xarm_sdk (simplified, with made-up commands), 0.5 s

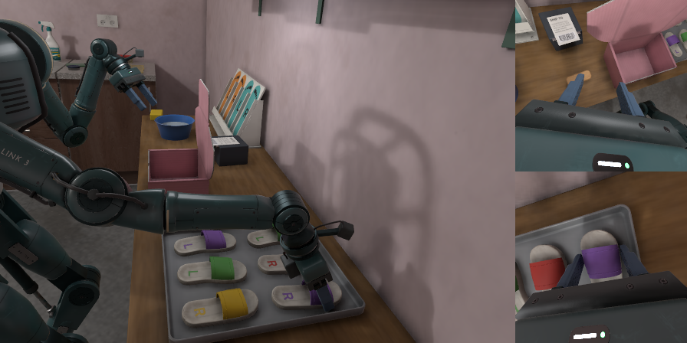R 700 -376 22, 43 0 -90, -2 -100 -1, 66. L 373 312 219, 59 -32 -74, -47 -88 1, 60. Base. Camera 400 -855 517, 27 87 -41, 96 -26 8
right.set_servo_cartesian([699.5, -376.0, 21.5, -179.6, -25.5, -1.0])
right.set_gripper_position(512)
left.set_servo_cartesian([372.8, 311.7, 219.2, 179.4, -41.9, -27.8])
left.set_gripper_position(466)
base.move(0.0, 0.0, 0.0)

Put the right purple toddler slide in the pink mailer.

right.set_servo_cartesian([699.4, -376.2, 22.4, -179.6, -25.5, -1.0])
right.set_gripper_position(363)
left.set_servo_cartesian([373.0, 311.7, 219.3, 179.4, -41.9, -27.8])
base.move(0.1, 0.0, 0.0)
